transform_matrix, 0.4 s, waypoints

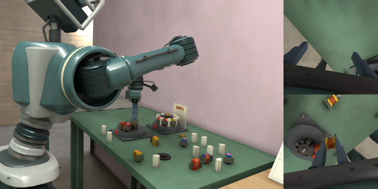R 387 -12 945, 1 -1 -100, -71 -71 0, 23. L 417 370 951, 0 -1 -100, 56 -83 0, 110. Base. Camera -286 -784 1206, 67 73 -16, 74 -67 5
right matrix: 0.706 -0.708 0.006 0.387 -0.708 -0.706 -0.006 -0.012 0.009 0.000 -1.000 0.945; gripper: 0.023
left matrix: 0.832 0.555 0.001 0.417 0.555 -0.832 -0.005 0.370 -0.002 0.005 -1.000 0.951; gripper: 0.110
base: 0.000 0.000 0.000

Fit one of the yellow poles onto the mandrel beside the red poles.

right matrix: 0.931 -0.365 0.015 0.423 -0.365 -0.931 -0.002 0.031 0.015 -0.004 -1.000 0.937; gripper: 0.000
left matrix: 0.832 0.555 0.001 0.417 0.555 -0.832 -0.006 0.369 -0.002 0.005 -1.000 0.951
